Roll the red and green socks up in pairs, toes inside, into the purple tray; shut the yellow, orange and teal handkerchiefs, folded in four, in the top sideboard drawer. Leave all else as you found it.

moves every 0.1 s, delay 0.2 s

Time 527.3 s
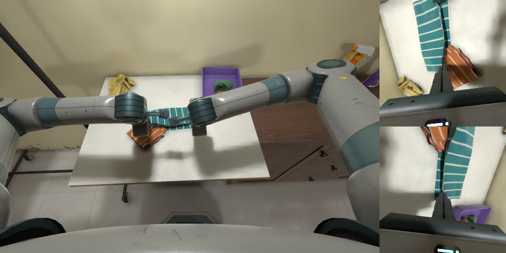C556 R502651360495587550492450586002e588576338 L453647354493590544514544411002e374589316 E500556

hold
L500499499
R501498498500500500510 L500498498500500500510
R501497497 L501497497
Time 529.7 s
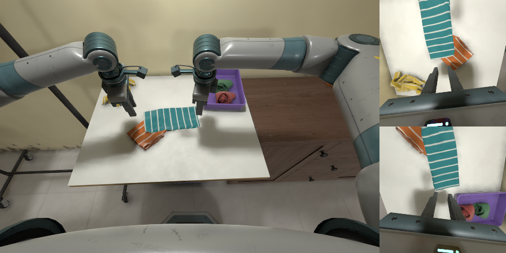C556 R507631361499599513518487597037e592561339 L442627356498599513515514402030e366571316 E500556

hold
hold
L500499499500500500504
hold
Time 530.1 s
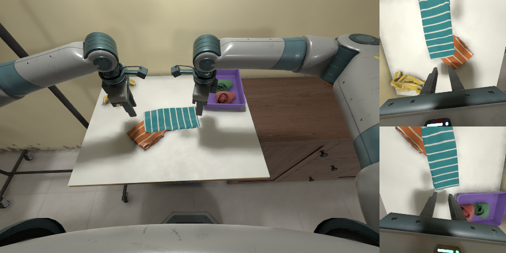C556 R507631361499599514518486597034e592561339 L442627356498599514515514402033e365571316 E500556

hold
L501499499
hold
hold
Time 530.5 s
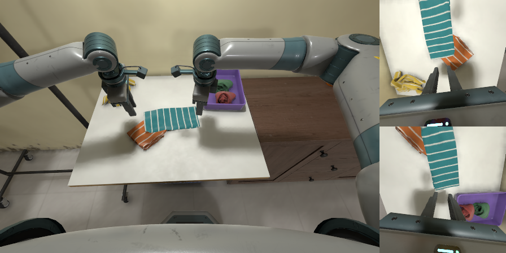C556 R507631361499599514518486597034e592561339 L442627356498599514515514402027e365571316 E500556

R505498498499499500500 L505499500500496500504
R511496497 L510499501499492500500
R519494497498498500500 L517499503498486499500
R525493496497497500503 L523500504498482499500
R529492496496497500500 L526500504498480499500
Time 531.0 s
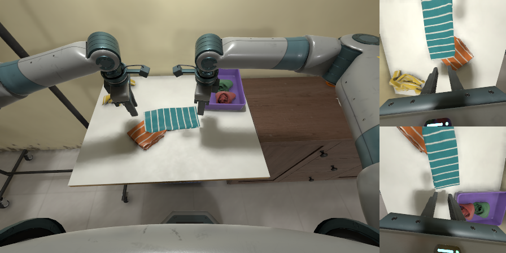C556 R510630360499599513517487598034e595561338 L445627357498599513523513404031e369572318 E500556

R530492496496497500496 L528501504497479498500
R530492496497497499500 L527501504497479498500e526499519
R529492495497496499500 L528501504497479498505e525492519
R529493495497496499500 L528501505498479498500e525493518
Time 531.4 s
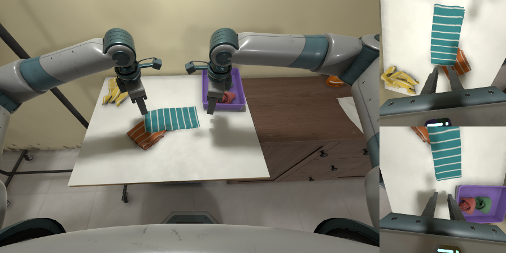C556 R520627359499600509513492599033e604559334 L454628359497600508547509412031e377574325 E500556

R529493496496497499500 L529501505498478498500
R530494496496497499500 L529502505498478498500
R530494496496497500503 L529501505498479498500
R530496496497496500500 L529502505498479498500
